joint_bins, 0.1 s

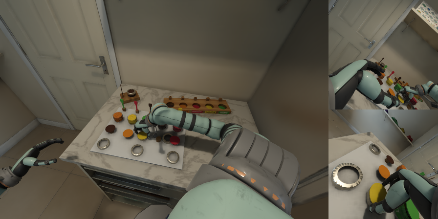R joints 6 52 -13 116 66 -73 31, 418 -303 32, 0 0 -100, 93 36 0, 34, tips 13 6 105, 12 67 105, 5 37 60. L joints 42 23 -31 63 146 -67 16, 511 2 150, -50 -86 -3, -86 50 0, 68, tips 13 1 104, 18 -80 105, 4 -80 105. Torso joints 332. Base. Head -48 41. Camera 73 -64 588, 48 -56 -68, -74 -67 3

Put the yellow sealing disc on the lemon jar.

128 128 128 128 128 128 128 97 128 128 128 128 128 128 128 128 128 128 128 128 128 128 128 128 216 128 128 128 128 128 128 128 128 128 128 128 128 128 128 128
